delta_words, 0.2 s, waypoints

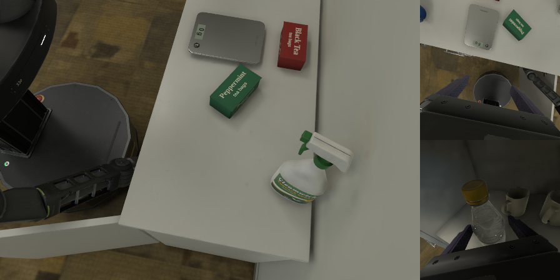R -28 936 331, 76 56 33, 40 0 -92, 95. L -151 405 590, 0 100 0, -18 0 -98, 110. Camera 1438, 3 91 40, 100 -3 0

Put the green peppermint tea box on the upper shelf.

R left 22 up 7 near 10 L tipaway 0
